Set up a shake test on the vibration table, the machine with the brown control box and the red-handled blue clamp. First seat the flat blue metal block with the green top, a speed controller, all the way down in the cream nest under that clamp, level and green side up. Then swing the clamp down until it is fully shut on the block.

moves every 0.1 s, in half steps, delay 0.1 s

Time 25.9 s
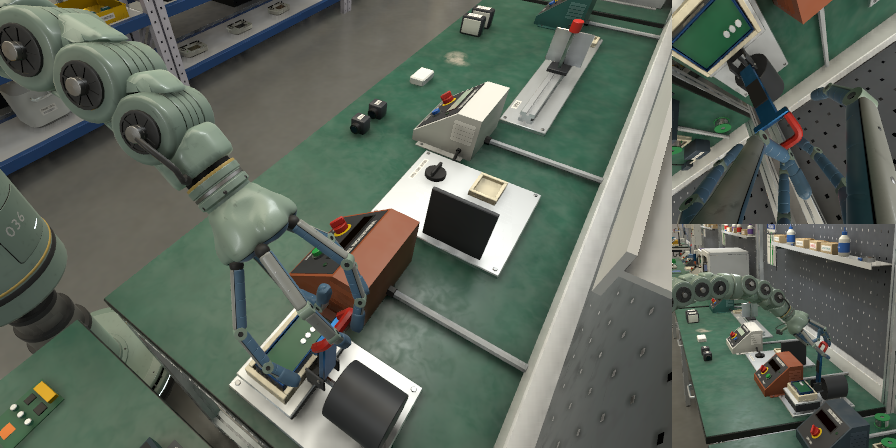C549 R498602302559570459557428460036t500535625i568478692m511515691r489515691l431478691e404531350

R443492541510500513500m498498501r501498501
R433500546511500515500m498497500r502497500
R430508549511502517500t500500499m497496498
R430518549513502519500m498497497r502497497
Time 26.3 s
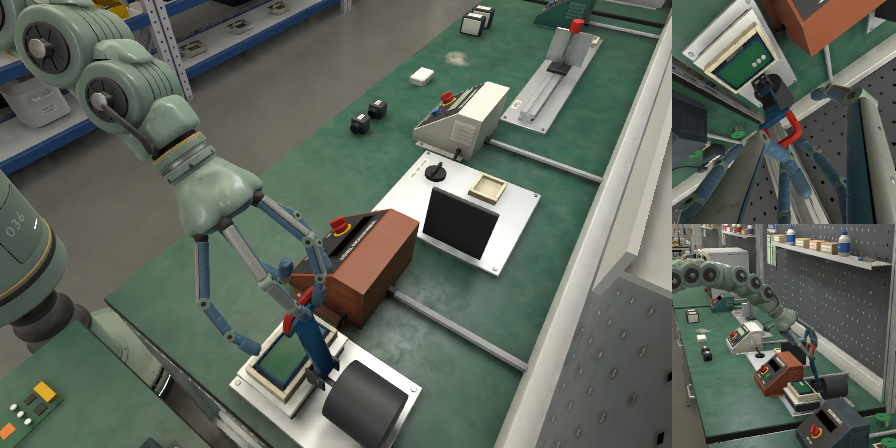C549 R484602312552577463563436456034t500535625i568478692m510514692r490514692l431478691e396521354

R435526547513500519500t500499499m498498497
R436542545513500519500m500500497r500500497
R441548542513500519500m501502499r499502499
R448554537513500519500m502503501r498503501
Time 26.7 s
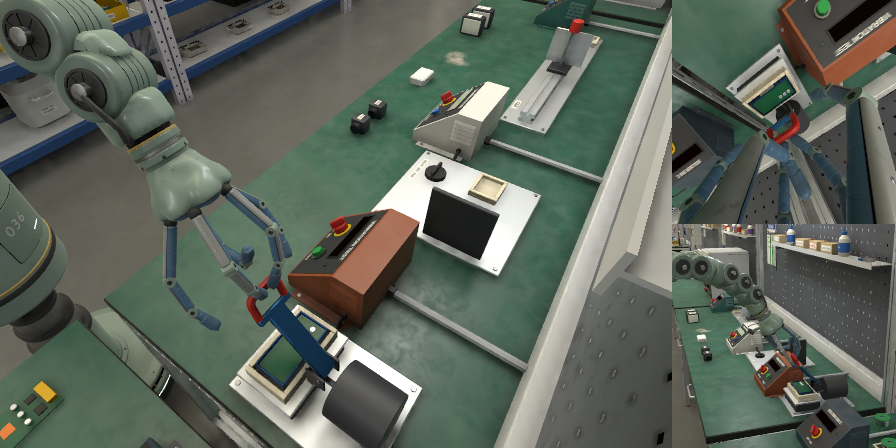C549 R470610321543585470570448451033t500534623i568478692m510514689r490514689l431478691e392517356

R456560531511500517500t500499499m502503503r497504503
R468558523511500515500m500500503r499501503
R477552518508500512500m498497502r501499502
R485544511506500508500t500500499m497495501
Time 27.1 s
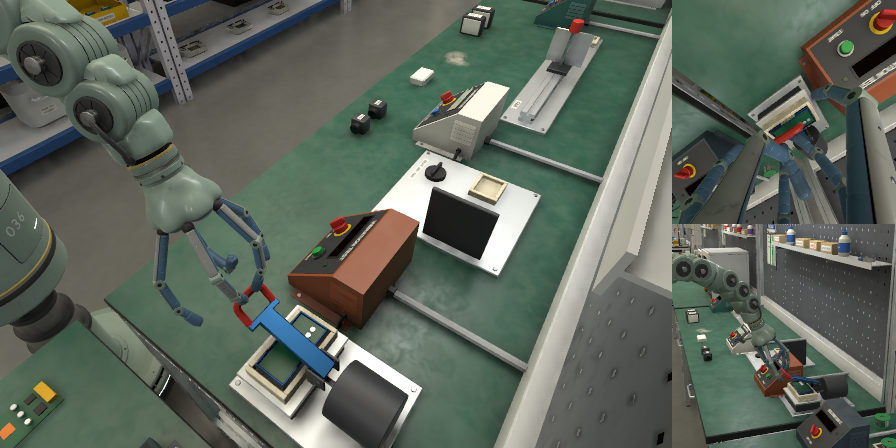C549 R462622327533591476575459448036t500533622i568478692m511516693r488516693l431478691e393520356

R489538509503500505500t500500499m496494499r501498499
R492532506503500503500t500499499m496495498
R493528505t500499499m499498497
R496522502502500501500m501502498
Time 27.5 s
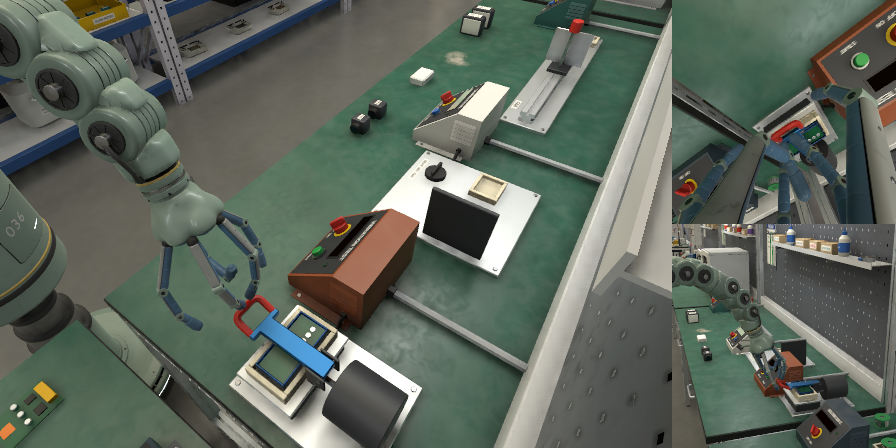C549 R460629329531592478576462447030t500532621i568478692m508510692r489515692l431478691e395523356

R494516500t500499499m503504500
R497510500
R497504500t500499499m502503501
Rt500499499m503504502r501499499
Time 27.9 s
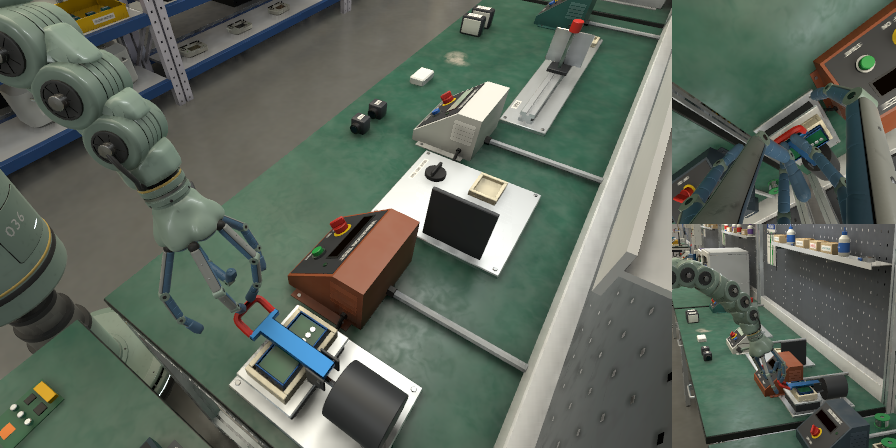C549 R459631329531593479576462447032t500531620i568478692m509513690r489515692l431478691e395525355

Rt500499499m504505503
Rt500499499
R496496502t500480540i502499499m532544499r463551498l498499500
R491482505t500421572i508498500m534547498r452567493l493498500
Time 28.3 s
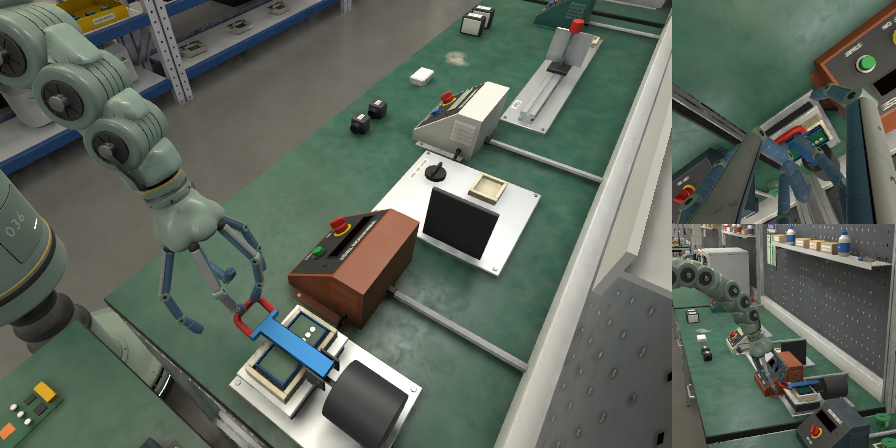C549 R459631329531593479576462447051t500527631i569478691m521528695r480527693l431478691e395525355

R487454510t500397561i513496500m530541497r462552494l488496500
R479426516t500416525i515495500m516522498r487518498l485495500
R473404519t500450501i515495500m511515499r498503503l484495500
R472394521t500472498i513496500m508512500r498503504l486495500
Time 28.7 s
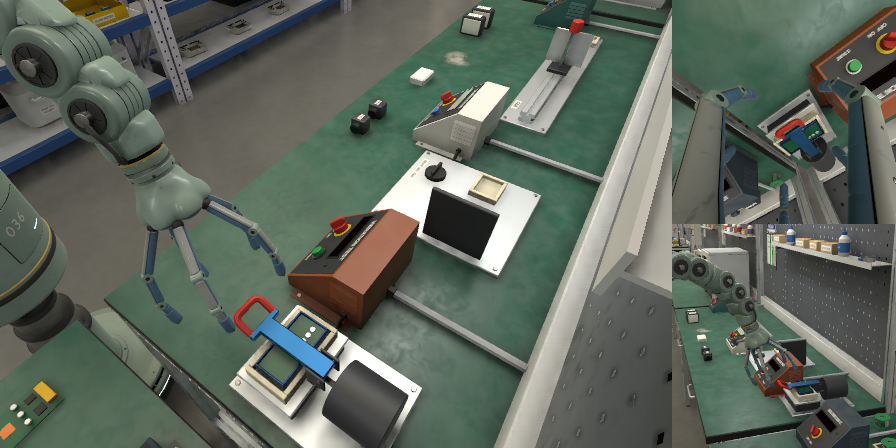C549 R454618332531593479576462447170t500416693i587472692m554574692r443578689l413472691e388514358

R476398519t500486499i508497500m505507500r498503502
R477414518t500493499
R487432513t500499499
R491456508
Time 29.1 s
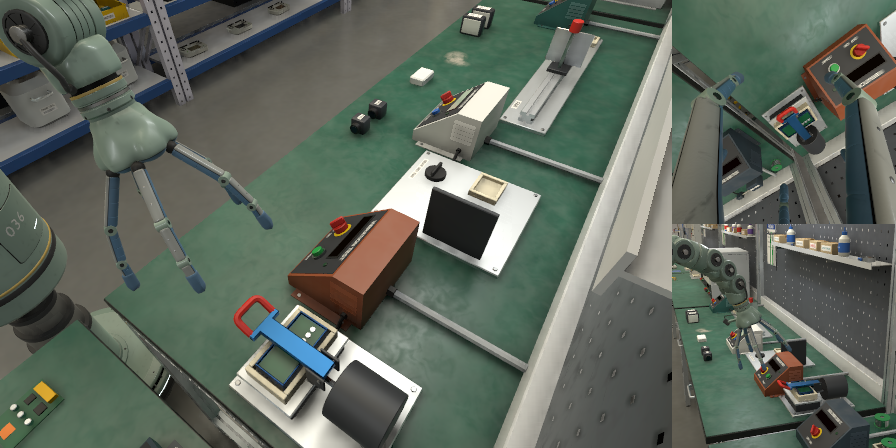C549 R449600336531593479576462447183t500399691i595469691m559581692r441582691l404469691e379502361

R496476505
hold
R502496501
hold
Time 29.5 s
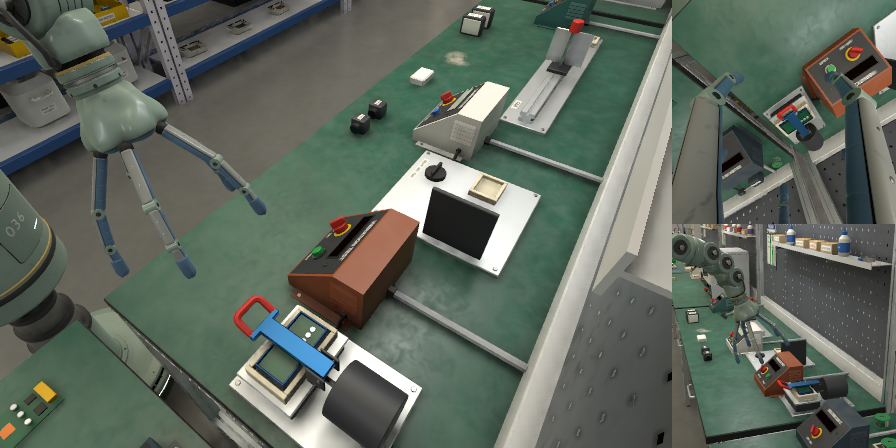C549 R449597336531593479576462447183t500400691i595469691m559581692r441582691l404469691e378501362

hold
hold
hold
hold
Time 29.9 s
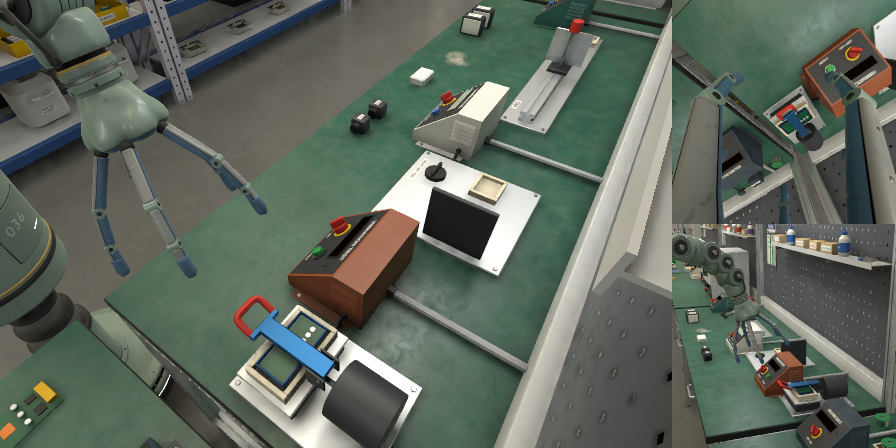C549 R449597336531593479576462447183t500400691i595469691m559581692r441582691l404469691e379501362

hold
hold
hold
hold
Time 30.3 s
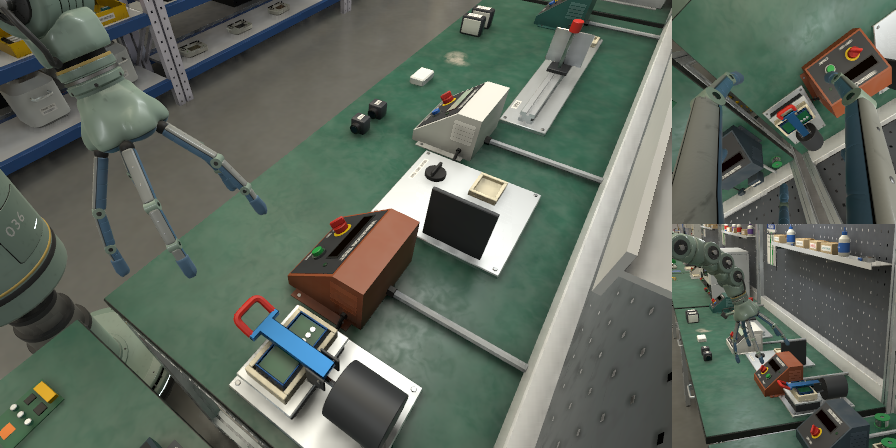C549 R449597336531593479576462447183t500400691i595469691m559581692r441582691l404469691e379501362

done
